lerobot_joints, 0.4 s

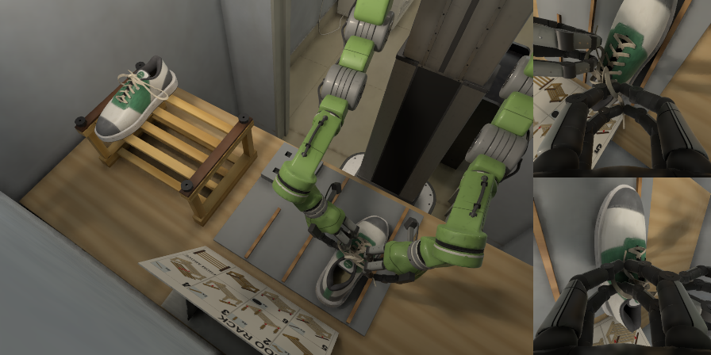R joints -7 -3 61 42 76 -122 -38, 517 -2 100, -8 55 -83, -3 83 56, 0, tips 18 -4 144, 18 10 144, -18 4 143, -18 -8 144. L joints -1 -7 62 56 68 -125 -19, 552 89 132, 14 -40 -91, -29 86 -42, 0, tips 18 2 143, 18 -9 144, -18 -5 142, -18 9 144. Torso joints 755. Base. Camera 880 50 1024, -39 -30 -87, -55 84 -4
{"right_j1.pos": -7.2, "right_j2.pos": -3.5, "right_j3.pos": 61.1, "right_j4.pos": 42.3, "right_j5.pos": 76.5, "right_j6.pos": -122.2, "right_j7.pos": -38.2, "right_grip.pos": 0, "right_thumb_x.pos": 18.3, "right_thumb_y.pos": -4.0, "right_thumb_z.pos": 144.2, "right_index_x.pos": 18.4, "right_index_y.pos": 10.2, "right_index_z.pos": 144.0, "right_middle_x.pos": -18.4, "right_middle_y.pos": 3.9, "right_middle_z.pos": 143.2, "right_ring_x.pos": -18.4, "right_ring_y.pos": -7.7, "right_ring_z.pos": 143.6, "left_j1.pos": -1.2, "left_j2.pos": -7.2, "left_j3.pos": 61.9, "left_j4.pos": 56.2, "left_j5.pos": 67.6, "left_j6.pos": -125.3, "left_j7.pos": -19.5, "left_grip.pos": 0, "left_thumb_x.pos": 17.9, "left_thumb_y.pos": 2.4, "left_thumb_z.pos": 142.9, "left_index_x.pos": 18.4, "left_index_y.pos": -8.9, "left_index_z.pos": 144.3, "left_middle_x.pos": -18.4, "left_middle_y.pos": -5.5, "left_middle_z.pos": 142.2, "left_ring_x.pos": -18.4, "left_ring_y.pos": 8.7, "left_ring_z.pos": 143.6, "t1.pos": 754.9, "forward.pos": 0.0, "left.pos": 0.0, "turn_left.pos": 0.0}

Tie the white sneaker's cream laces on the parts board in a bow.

{"right_j1.pos": -5.8, "right_j2.pos": -4.5, "right_j3.pos": 62.3, "right_j4.pos": 42.7, "right_j5.pos": 77.6, "right_j6.pos": -123.2, "right_j7.pos": -38.2, "right_grip.pos": 0, "right_thumb_x.pos": 18.4, "right_thumb_y.pos": 4.4, "right_thumb_z.pos": 139.7, "right_index_x.pos": 18.4, "right_index_y.pos": -3.2, "right_index_z.pos": 138.0, "right_middle_x.pos": -18.4, "right_middle_y.pos": -2.9, "right_middle_z.pos": 140.1, "right_ring_x.pos": -18.4, "right_ring_y.pos": 1.5, "right_ring_z.pos": 139.5, "left_j1.pos": -1.3, "left_j2.pos": -7.3, "left_j3.pos": 61.9, "left_j4.pos": 56.2, "left_j5.pos": 67.6, "left_j6.pos": -125.3, "left_j7.pos": -19.5, "left_grip.pos": 0, "left_thumb_x.pos": 17.9, "left_thumb_y.pos": -2.2, "left_thumb_z.pos": 140.6, "left_index_x.pos": 18.4, "left_index_y.pos": 2.3, "left_index_z.pos": 139.2, "left_middle_x.pos": -18.4, "left_middle_y.pos": 4.2, "left_middle_z.pos": 137.7, "left_ring_x.pos": -18.4, "left_ring_y.pos": -5.8, "left_ring_z.pos": 135.8, "t1.pos": 754.9, "forward.pos": 0.0, "left.pos": -0.1, "turn_left.pos": 0.0}
